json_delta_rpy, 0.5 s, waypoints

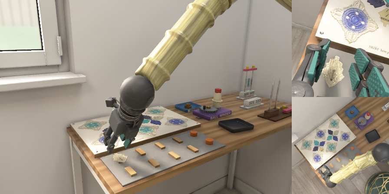R 802 76 63, 51 -24 -83, -42 -91 1, 47. Base. Camera 388 571 390, 51 -82 -27, -85 -53 0

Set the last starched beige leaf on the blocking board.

{"arm": {"position": {"x": 1.0, "y": 0.8, "z": -20.7}, "rotation": {"roll": 0.1, "pitch": 0.0, "yaw": -0.3}}, "base": {"forward": -0.2, "left": 0.0, "turn_left": 0.0}}
